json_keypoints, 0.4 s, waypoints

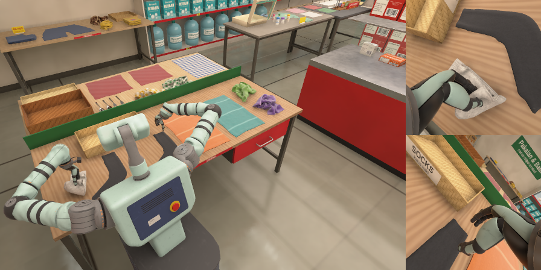R 602 -370 847, 0 0 -100, 100 0 0, 50, tips 13 8 105, 17 71 105, 4 71 106. L 518 199 812, -54 25 -81, -72 36 59, 5, tips 11 -27 105, 18 -44 105, 4 -47 105. Base. Camera -524 226 1814, 59 -50 -64, -65 -76 0
{"right": {"points": [602.3, -370.2, 967.1, 566.9, -370.2, 847.2, 637.2, -370.2, 847.1], "thumb": [12.7, 8.0, 104.6], "index": [17.4, 71.0, 105.3], "middle": [3.8, 70.8, 105.6]}, "left": {"points": [582.4, 169.3, 909.4, 508.9, 203.4, 819.9, 527.2, 194.3, 805.0], "thumb": [10.6, -27.4, 105.2], "index": [17.8, -43.9, 105.3], "middle": [4.3, -46.7, 104.6]}, "base": [0.0, 0.0, 0.000]}

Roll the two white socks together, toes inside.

{"right": {"points": [602.0, -369.9, 966.9, 566.7, -370.0, 846.9, 637.2, -369.9, 846.8], "thumb": [12.9, 8.2, 104.6], "index": [17.3, 70.5, 105.4], "middle": [3.9, 70.5, 105.7]}, "left": {"points": [616.3, 168.5, 890.5, 530.8, 196.8, 810.6, 544.6, 192.4, 796.7], "thumb": [17.4, -62.9, 87.1], "index": [15.7, -22.6, 93.8], "middle": [4.2, -37.1, 99.8]}, "base": [0.7, 0.2, -0.001]}
